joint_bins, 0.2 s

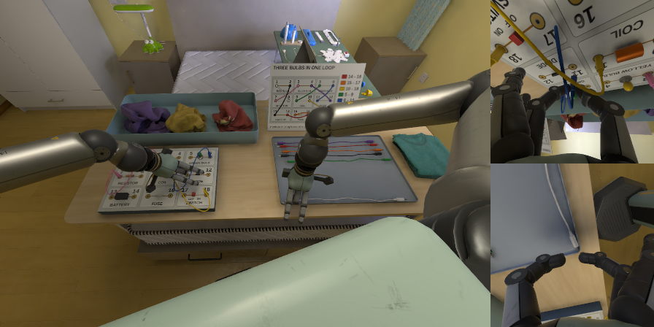R joints 94 62 -118 127 -68 -11 0, 365 -286 68, -4 3 -100, -88 47 5, 18, tips 0 -19 129, 23 102 129, 0 17 131, -23 101 131. L joints 88 39 -109 104 -40 -14 10, 582 75 94, 33 -38 -87, 75 66 0, 5, tips 0 14 144, 23 -78 145, 0 -9 147, -23 -78 145. Torso joints 770. Base. Head -19 54. Camera 124 -24 686, 55 -19 -81, -32 -95 0

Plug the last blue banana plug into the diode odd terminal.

123 130 132 129 127 125 126 36 128 128 128 128 128 128 128 128 128 128 128 128 129 128 128 129 127 128 129 0 128 128 128 128 128 128 128 128 128 128 128 128 126 128 128 128 128 128
